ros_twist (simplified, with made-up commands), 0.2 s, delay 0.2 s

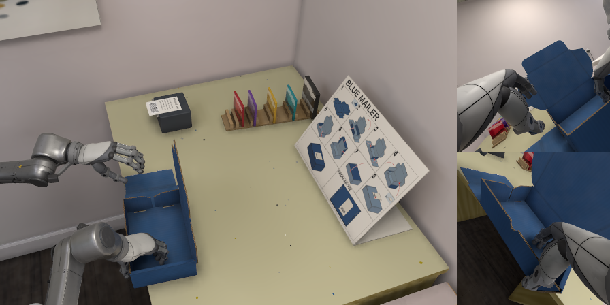R 524 -63 21, -5 -2 -100, 94 34 -6, 77, tips 11 5 134, 25 100 135, 7 97 135, -11 97 131. L 552 153 139, 65 -31 -69, -65 24 -72, 61, tips 12 -13 134, 25 -89 135, 6 -89 135, -11 -90 131. Base. Camera 534 -736 1074, 23 67 -71, 95 -32 1

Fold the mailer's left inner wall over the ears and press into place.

right_twist: {linear: {x: 0.000, y: -0.002, z: 0.000}, angular: {x: 0.00, y: 0.00, z: 0.00}}
right_gripper: {position: 0.077}
right_thumb: {thumb_x: 0.000, thumb_y: 0.000, thumb_z: 0.000}
right_index: {index_x: -0.005, index_y: -0.009, index_z: -0.001}
right_middle: {middle_x: 0.000, middle_y: 0.000, middle_z: 0.000}
right_ring: {ring_x: 0.000, ring_y: 0.000, ring_z: 0.000}
left_twist: {linear: {x: 0.006, y: -0.069, z: -0.003}, angular: {x: -0.26, y: 0.17, z: 0.00}}
left_gripper: {position: 0.062}
left_thumb: {thumb_x: 0.000, thumb_y: 0.000, thumb_z: 0.000}
left_index: {index_x: 0.000, index_y: 0.000, index_z: 0.000}
left_middle: {middle_x: 0.000, middle_y: 0.000, middle_z: 0.000}
left_ring: {ring_x: 0.000, ring_y: 0.000, ring_z: 0.000}
cmd_vel: {linear: {x: 0.000, y: 0.000}, angular: {z: 0.00}}
